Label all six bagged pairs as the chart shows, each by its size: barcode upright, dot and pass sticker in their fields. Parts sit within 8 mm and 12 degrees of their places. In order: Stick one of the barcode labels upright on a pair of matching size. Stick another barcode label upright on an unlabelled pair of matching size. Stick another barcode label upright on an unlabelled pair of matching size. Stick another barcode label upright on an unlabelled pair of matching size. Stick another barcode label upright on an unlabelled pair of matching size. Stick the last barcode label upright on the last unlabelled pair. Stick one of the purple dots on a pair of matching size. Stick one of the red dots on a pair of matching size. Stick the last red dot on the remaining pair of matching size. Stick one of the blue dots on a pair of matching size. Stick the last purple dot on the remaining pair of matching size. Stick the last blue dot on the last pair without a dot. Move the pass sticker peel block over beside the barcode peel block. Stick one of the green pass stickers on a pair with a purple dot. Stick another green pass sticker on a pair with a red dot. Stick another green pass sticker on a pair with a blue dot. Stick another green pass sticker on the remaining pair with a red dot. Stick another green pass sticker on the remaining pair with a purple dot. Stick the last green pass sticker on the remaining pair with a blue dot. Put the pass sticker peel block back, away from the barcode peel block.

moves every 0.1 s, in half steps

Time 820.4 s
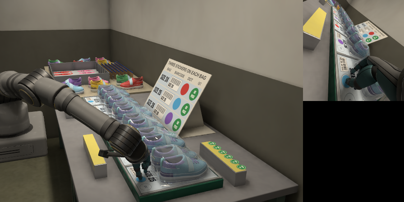C517 R493617453506599513537486592009t514528604i512562606m505536562e419551459

Rt498500500
R502492502494500503500t498500500
R503480504490500504500i501500500
R503478504490500504500i501500500
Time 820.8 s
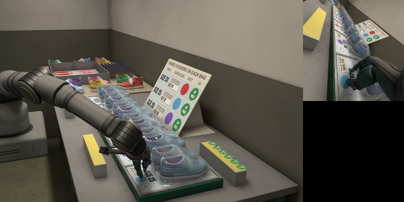C517 R493615453504599510537490592009t512528604i515563606m505536562e419549460

Ri502500500
hold
Rt501500500
hold
R500498500i501501499
R500488500e500490498
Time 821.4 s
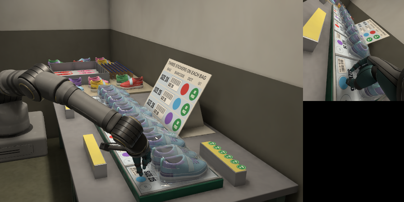C517 R493614453504600508537491592009t513528604i517563605m505536562e419548460

R500472500e500474498
R500456502e500456500
R500448502e500448500
R500448502e500448500
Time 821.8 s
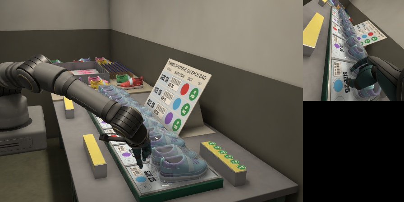C517 R493606453504600508537491592009t513528604i518564605m505536562e419541460

R500458500e500458500
hold
hold
hold
hold
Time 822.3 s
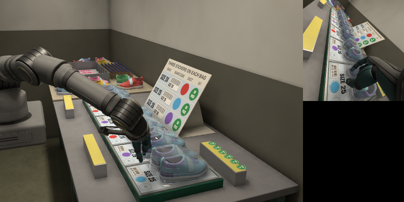C517 R493602453504600508538491592009t513528604i518564605m505536562e419536460

hold
R501478506498510500500t500488501i496499501
R502456512496520503500t500482501i496505501
R503434528492532503500t500479500i496511500
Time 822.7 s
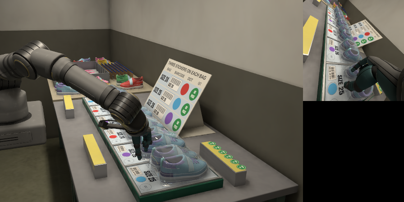C517 R493598454503600507544493589023t513516605i514566606m505536562e417531460

R504426548493538505500t500482499i498513499
R507432580491544508500
R511444608491546508500t500494500
R513462628491548508500
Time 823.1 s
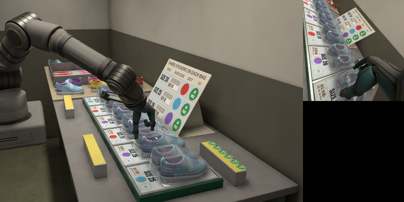C517 R495586468500600500567500575043t513501604i513577605m505536562e411513468

R514480634491548510500
R513496632493550509500
R514506623493548509500
R511512606495544509500
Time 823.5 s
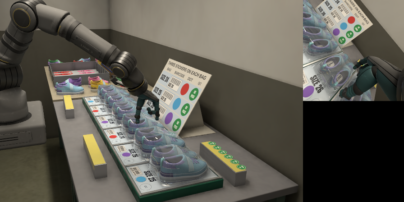C517 R497586491494600496586507551044t513501605i513577605m505536562e410502483

R510516588495538509500
R508518563497532507500
R505520546497524505500
R504512526498514502500
